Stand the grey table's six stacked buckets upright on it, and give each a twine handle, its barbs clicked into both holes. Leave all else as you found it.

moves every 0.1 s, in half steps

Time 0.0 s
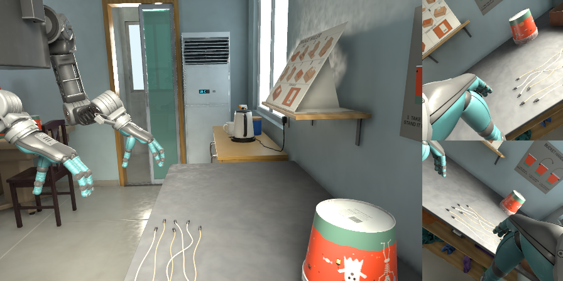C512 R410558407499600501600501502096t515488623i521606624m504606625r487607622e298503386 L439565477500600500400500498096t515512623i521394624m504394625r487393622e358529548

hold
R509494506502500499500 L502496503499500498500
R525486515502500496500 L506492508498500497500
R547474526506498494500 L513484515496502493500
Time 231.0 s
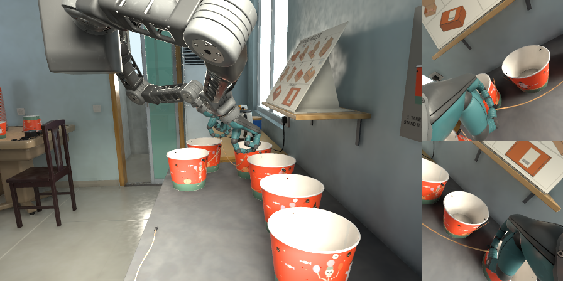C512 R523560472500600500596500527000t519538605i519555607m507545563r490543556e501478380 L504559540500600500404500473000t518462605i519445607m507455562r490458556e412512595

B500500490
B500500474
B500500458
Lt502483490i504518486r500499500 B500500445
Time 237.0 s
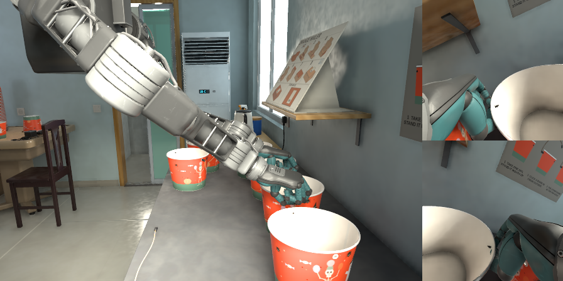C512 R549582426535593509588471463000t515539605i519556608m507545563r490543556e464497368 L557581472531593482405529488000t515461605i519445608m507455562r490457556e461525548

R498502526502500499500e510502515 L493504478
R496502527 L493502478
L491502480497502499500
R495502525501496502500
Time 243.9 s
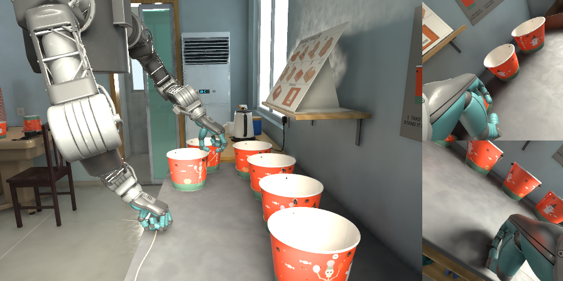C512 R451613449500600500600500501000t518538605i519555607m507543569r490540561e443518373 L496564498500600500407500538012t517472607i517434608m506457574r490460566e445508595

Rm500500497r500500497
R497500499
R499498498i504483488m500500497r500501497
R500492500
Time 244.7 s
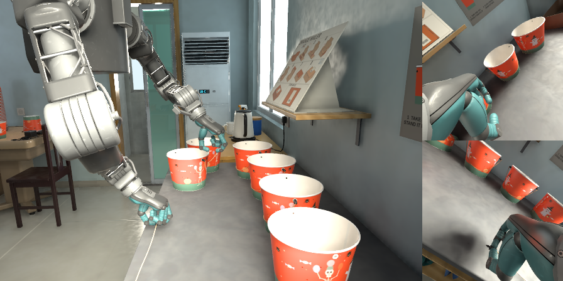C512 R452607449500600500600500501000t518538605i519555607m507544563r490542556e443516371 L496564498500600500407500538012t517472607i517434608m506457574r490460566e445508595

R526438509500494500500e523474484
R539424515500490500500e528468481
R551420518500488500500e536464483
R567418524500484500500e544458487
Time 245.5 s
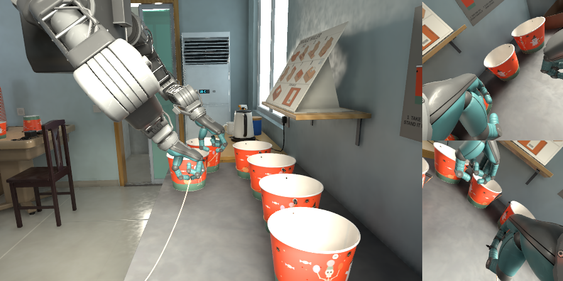C512 R480574460500600499596500526000t518538605i519555607m507544563r490542556e460499366 L496564498500600500407500538012t517472607i517434608m506457574r490460566e445507595

R587424535500476500500i504482487m500501500r500501500e551442504
R579426541500476500500e551444514
R569432552500476500500
R555438564501476502500
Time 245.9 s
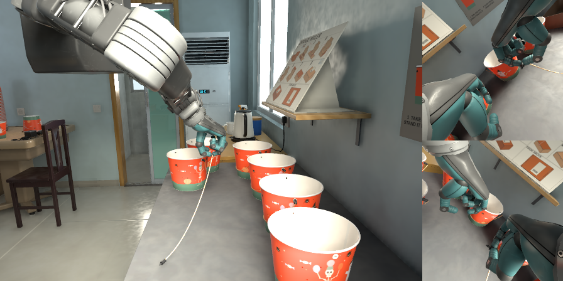C512 R496559470500600499590500543000t518538605i519555607m507545563r490543556e472487370 L496564498500600500407500538012t517472607i517434608m506457574r490460566e445508595

R543444575500476500500 L498500501500502500500
R536448582502478499500e546470558
R534450586502478499500e545468563
R533456581500480500500e539472565
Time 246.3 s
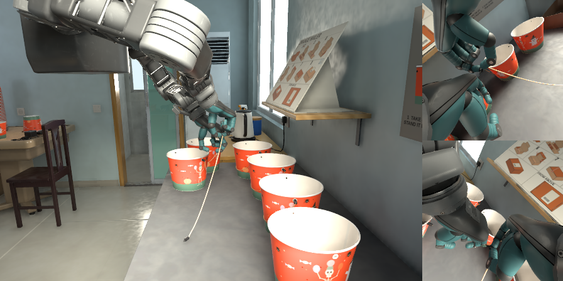C512 R505548487500600499581500558000t517538605i519555607m507545563r490543556e482480382 L496564498500600500408500538012t517472607i517434608m506457574r490460566e445507595

R531462578500482500500e532478565
R527468583503486501500e526484567 L494508492
R527480576500492500500e521492570 L490524482
R528484570500494500500e516494566 L480548467
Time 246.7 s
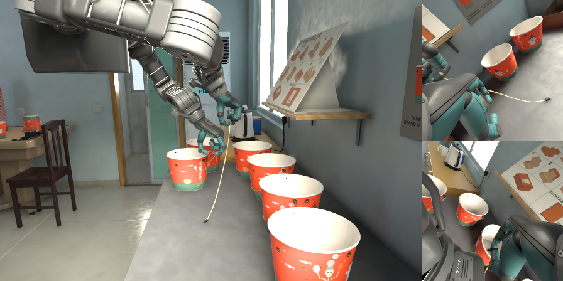C512 R510543502500600499576501565000t513538605i519553607m507545563r490543556e488476396 L495566497500600500408500538012t517472607i517434608m506457574r490460566e444509594

R528488570502494499500t508518490e512494564 L473574453500502500500
R526492567502494499500 L470590445500504500500
R524500561500496500500 L473596446
R520510551500498500500 L482582456500502500500
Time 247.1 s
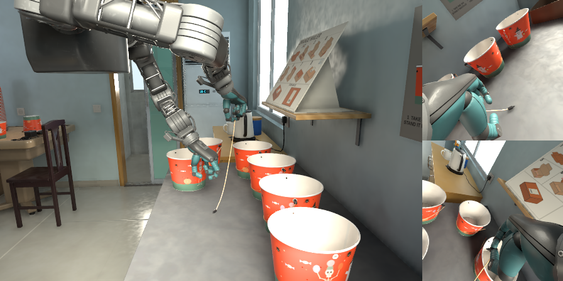C512 R517542518499600499573501568000t515538605i519553607m507545563r490543556e490476411 L489586485499600500408499540012t517472607i517434608m506457574r490460566e441519582

R516518542502498499500 L494560473
R514520532e491526530 L502536489e503510483
R509516520e491528518 L501516497
R505510511e492522510 L501502497499500498500
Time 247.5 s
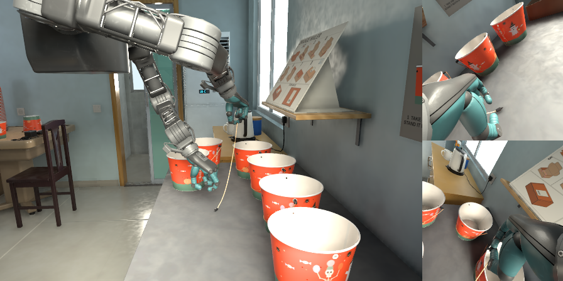C512 R519545524500600500573500569000t515538605i519553607m507545563r490543556e488480418 L489593482500600500409500540012t517472607i517434608m506457574r490460566e440523578

Re496512505
R500500500 L500500500
hold
hold
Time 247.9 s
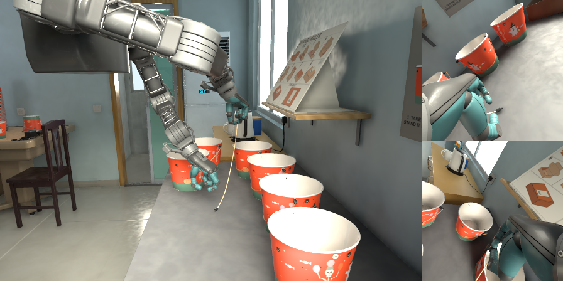C512 R519545525500600500573500569000t516537605i519553607m507545563r490543556e488482418 L489593482500600500409500540012t517472607i517434608m506457574r490460566e440523578

hold
hold
Rt507518489i504484488
hold
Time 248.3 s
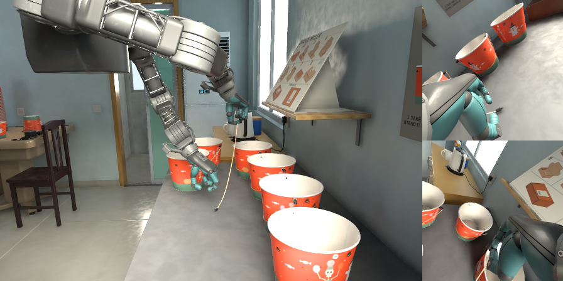C512 R519545524500600500573500569000t517537605i519553607m507545563r490543556e488482418 L489593482500600500409500540012t517472607i517434608m506457574r490460566e440523578

hold
hold
hold
L507514500500504500500t500498499i500502499
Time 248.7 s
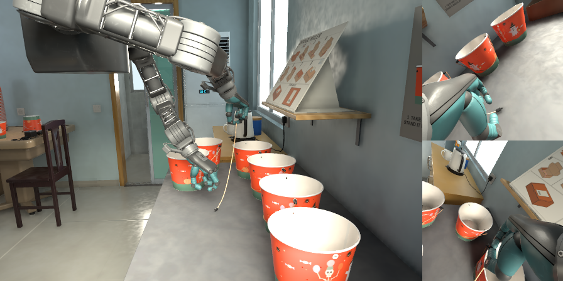C512 R519545524500600500573500569000t520537605i519553607m507545563r490543556e488482418 L489593482500600500409500541012t517472607i517434608m506457574r490460566e440523578

L514530500500508500500t501491497i501508497m500500498r500500498
L524550500500514500500t500497499i500503499m500499500r500501500
L532564500500516500500t501490496i501509496m500500498r500500498
L534562501500512500500t500502501i500501501m500500501r500500501
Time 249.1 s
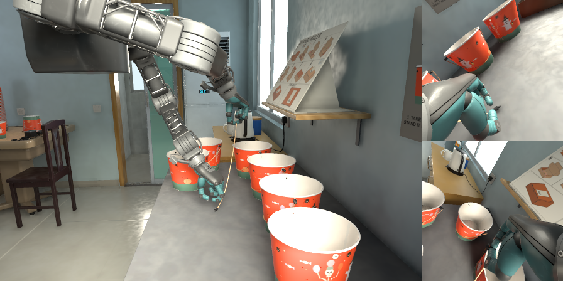C512 R519545524500600500573500569000t520537605i519553607m507545563r490543556e488482418 L495605482500600501413500550000t518464604i519441605m506457572r490460565e443523575

L530552499500508500500t501495498i501507498m500500499r500499499
L524536500t500503502i500499502m500500502r500500501
L516522502t499503502i499496502r500500501
L510512500
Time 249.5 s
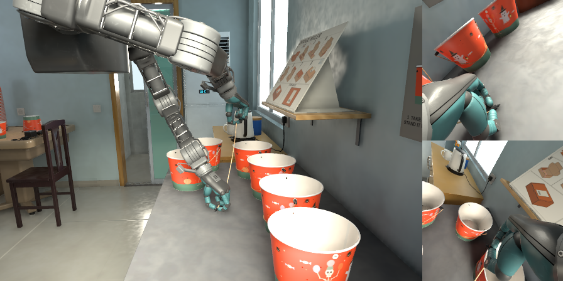C512 R519545524500600500573500569000t520537605i519553607m507545563r490543556e488482418 L499612482500600501414500552003t518466606i518440607m506457574r490460566e446524571

L507506500i499497501
hold
L501504502
hold
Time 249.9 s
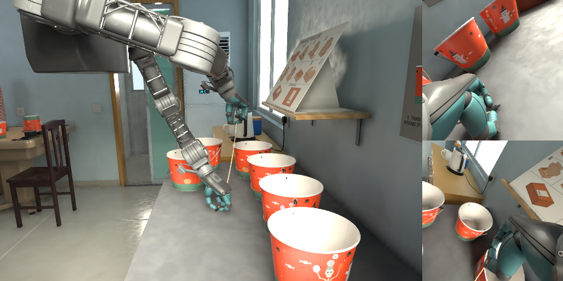C512 R519545524500600500573500569000t520537605i519553607m507545563r490543556e488482418 L500612482500600500414500552005t517468606i518440607m506457574r490460566e446525570

Lt500500501i499498502
Lt500495501i500503502
Li500503501
Rt501518489i504484487 Lt500496500i500504501
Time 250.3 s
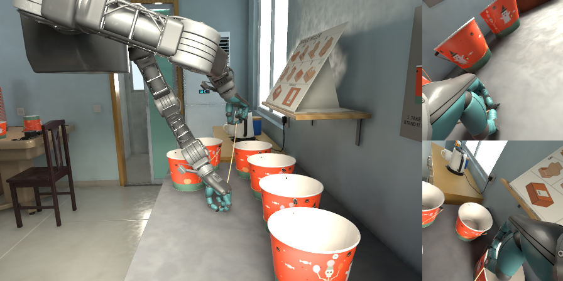C512 R520545524500600500573500569000t520537605i519553607m507545563r490543556e488482418 L501612482501600500414500552000t517464607i518442608m506457574r490460566e446525570

Li500505500
Lt500503499i500501500
Lt501495496i501506496m500500498r500500499
Lt502486491i503512492m500500497r500500497
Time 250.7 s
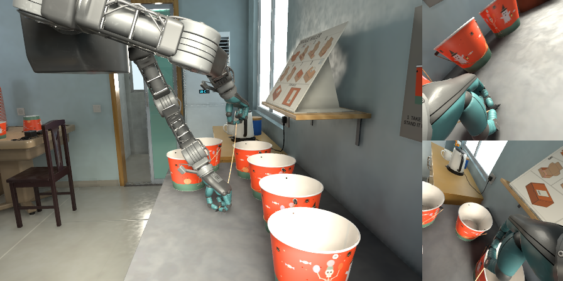C512 R519545524500600500573500569000t520537605i519553607m507545563r490543556e488482418 L500612482500600500414500552000t517464605i519444606m506457573r490460565e446525570

Lt503481488i504517488m500500497
Lt503483490i504516489m500500497r500500497
Lt502483490i504518489m500500497r500500497
Lm500500497
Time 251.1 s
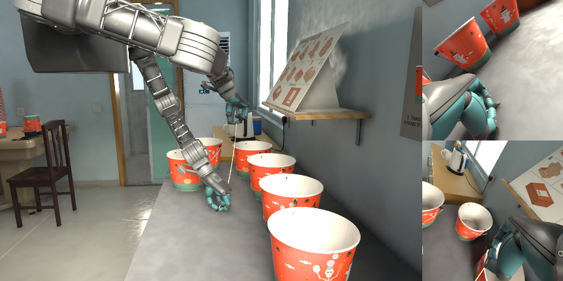C512 R519545524500600500573500569000t520537605i519553607m507545563r490543556e488482418 L500612482500600500414500552000t518462604i519445607m506457569r490460561e446525570

L497502502m500500497r500500497
R501502497 L497502502i504518488m500500497
R513502484500502500500e497514488 L497500502m500500497r500499497
R526506463500506500500e491526470 L498498501
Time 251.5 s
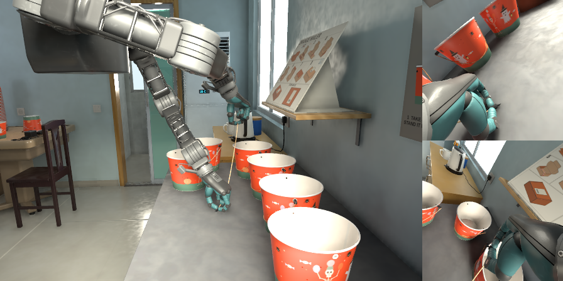C512 R521546522500600500573500568000t520537605i519553607m507545563r490543556e487483417 L500612482500600500414500552000t518462605i519445607m506457565r490459558e446525571

R528512428500516500500 L499490498m500499498r500499498e509494506
R523516398500526500500 L499480498
R514518377500532500500 L496464501
R501520374500536500500 L489448505i504518487m500499498r500499499
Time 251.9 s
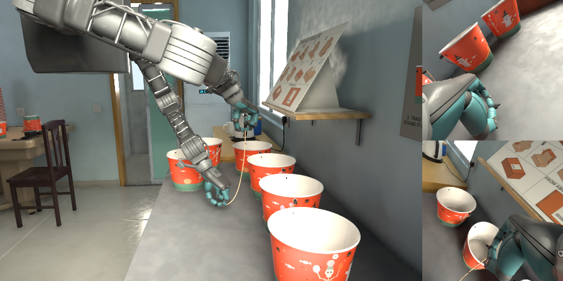C512 R525549499500600500586500552000t520537605i519553607m507545563r490543556e485487401 L499606482500600500414500552000t518462605i519445607m506456564r490458557e447523573

R496522372498540501500t500518490e470512406 L497422514500494500500
R497522371498542501500e467506411 L516402523500486500500
R500520372500542500500e460506416 L547400534500478500500
R503520372500542500500e456506421 L569408541501470502500
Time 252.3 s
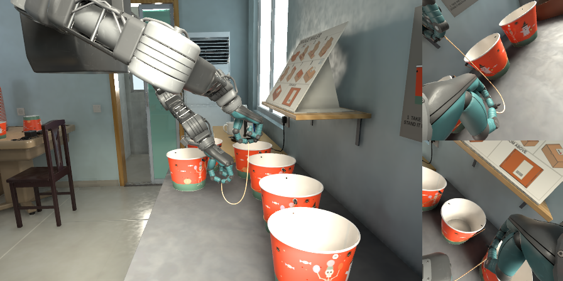C512 R524553471500600500597500523000t519538605i519554607m507545563r490543556e477490381 L505586488500600500409500540000t518462605i519445607m506455562r490457556e448518581

R503522372498540501500e454502425 L578408544501466502500
R503522372498538501500e453496428 L578406544500466500500
R499520373498534501500e449492428 L581410544500468500500
R494518381500526500500i504483486e447488432 L577418542500472500500
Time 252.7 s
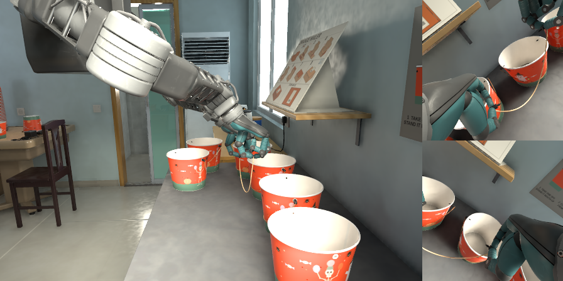C512 R525558444500600500600500496000t519538605i519554607m507545563r490543556e466489364 L523566498500600500401500517000t518462605i519445607m506455562r490457556e454513583

R494514405500516500500e454486447 L564438534500482500500
R493512437 L547464524502490499500
R497506471 L526484514
L509496503500498500500
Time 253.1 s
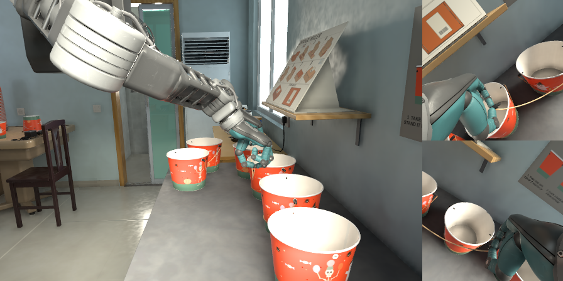C512 R523560432500600500600500491000t519538605i519554607m507545563r490543556e458487356 L531559502500600500400500510000t518462605i519445607m506455562r490457556e459510584

R500500500
R500500500498502501500
hold
R500500500500500500500
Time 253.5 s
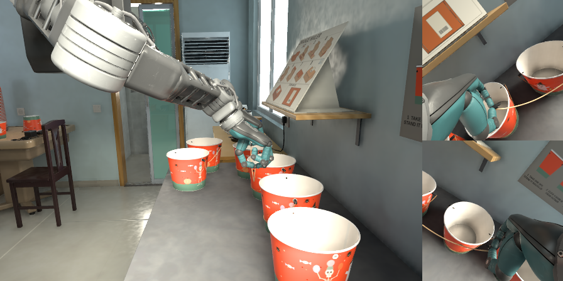C512 R523560432500600500600500490000t519538605i519554607m507545563r490543556e458487356 L531559502500600500400500509000t518462605i519445607m506455562r490457556e459511583

R500500500
hold
hold
hold
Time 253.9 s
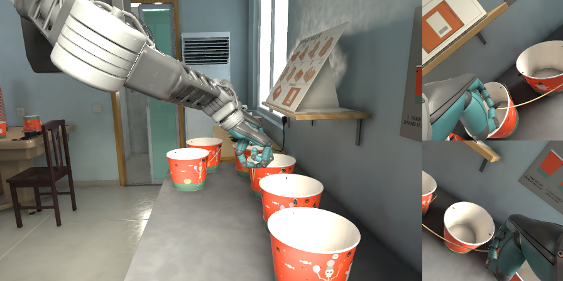C512 R523560432500600500600500491000t519538605i519554607m507545563r490543556e458487356 L531559502500600500400500510000t518462605i519445607m506455562r490457556e459511583

Lt502484491i504518486 B502501492
B507501478
B512501462
L502498496 B516502449
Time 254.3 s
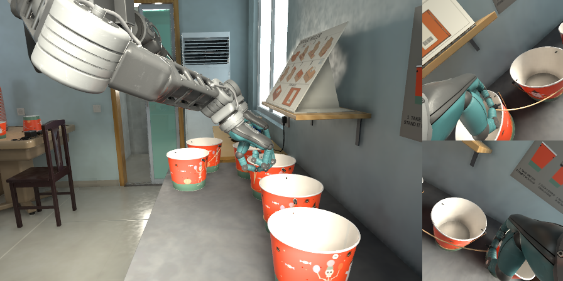C512 R523560423500600500598500483000t519538605i519554607m507545563r490543556e454487353 L536559492500600500402500518000t518462605i519445607m506455562r490457556e468511580

B518503439
B520505433
B521506430
B521506431
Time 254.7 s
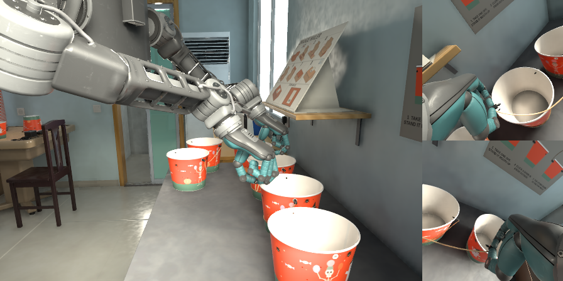C512 R519560401500600500593500463000t519538605i519554607m507545563r490543556e437487347 L546559467500600500407500537000t518462605i519445607m506455562r490457556e496511567

B518507436
B515507445
Rt500517491i504483485 B512506457
B508505471
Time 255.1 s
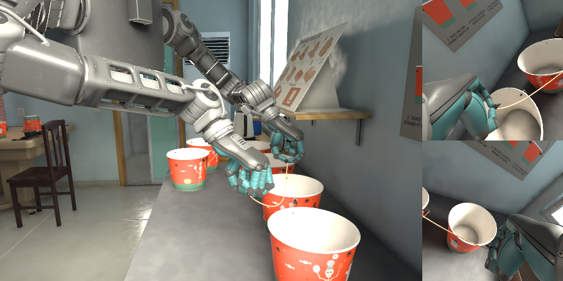C512 R513560387500600500586500449000t519537605i519554607m507545563r490543556e423487346 L550559447500600500414500551000t518462605i519445607m506455562r490457556e518511552

B503502486
hold
hold
hold
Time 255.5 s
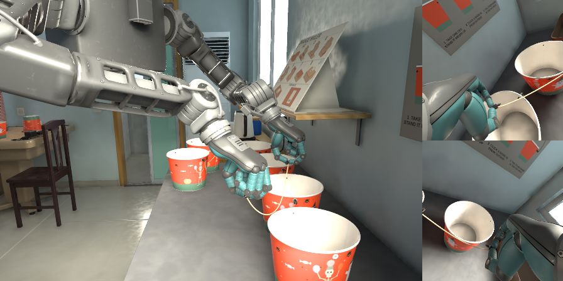C512 R512560386500600500585500448000t519538605i519554607m507545563r490543556e420487346 L550559446500600500415500552000t518462605i519445607m506455562r490457556e520511550

hold
hold
Li504518485
hold
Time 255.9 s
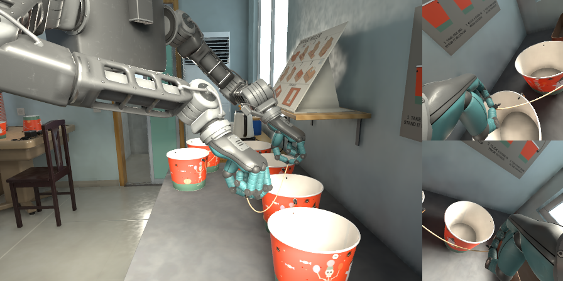C512 R512560386500600500585500448000t519538605i519554607m507545563r490543556e420487346 L550559446500600500415500552000t518462605i519445607m506455562r490457556e520511550

hold
hold
hold
hold
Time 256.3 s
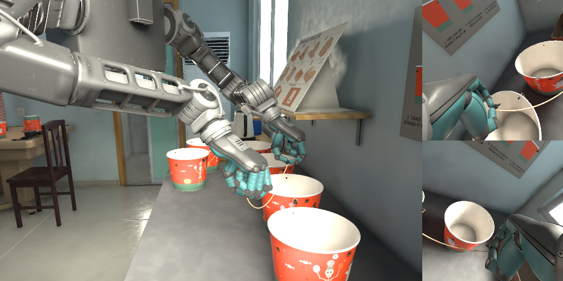C512 R512560386500600500585500448000t519538605i519554607m507545563r490543556e420487346 L550559446500600500415500552000t518462605i519445607m506455562r490457556e520511550

hold
hold
hold
hold
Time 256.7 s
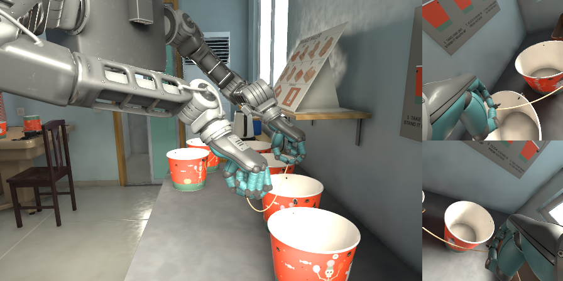C512 R512560386500600500585500448000t519538605i519554607m507545563r490543556e420487346 L550559446500600500415500552000t518462605i519445607m506455562r490457556e520511550

hold
hold
hold
hold
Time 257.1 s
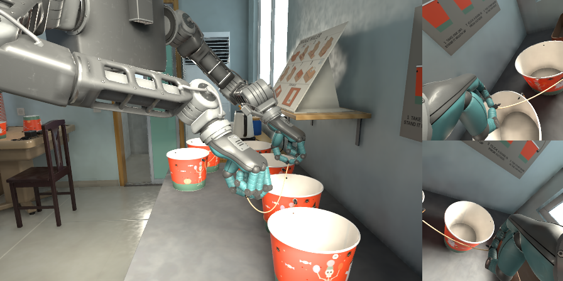C512 R512560386500600500585500448000t519538605i519554607m507545563r490543556e420487346 L550559446500600500415500552000t518462605i519445607m506455562r490457556e520511550

hold
hold
hold
R495508496499502491500 L492508484492502496500
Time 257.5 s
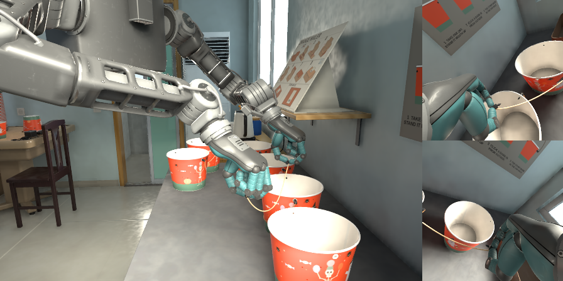C512 R512560386500600500585500448000t519538605i519554607m507545563r490543556e420487346 L550559446500600500415500552000t518462605i519445607m506455562r490457556e520511550

R490520492498504482500 L484520465484506491500t501484492i504519484
R481536486494506470500 L471534440474510484500
R484544480493504461500i504482484 L467542423468508478500
R503542476495492465500 L467540423472496480500
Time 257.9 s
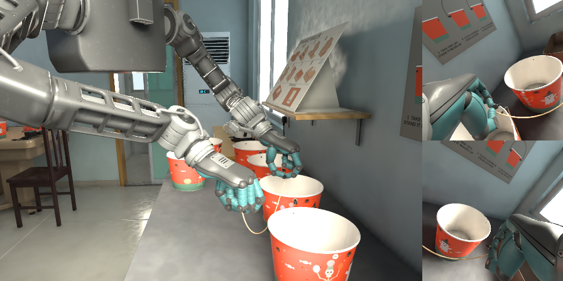C512 R510568383523597496582479446000t519538605i519554607m507545563r490543556e412492347 L544567431512597481419521554000t517462605i519445607m506455562r490457556e514517547

R533532473498478475500 L476532429478482486500
R565522471500464486500e517490496 L490520439486466490500e450546423
R585514469501452494500e544478494 L497514449497454495500e453538406
R596508467500448500500e561474497 L499508452499448498500e453530394
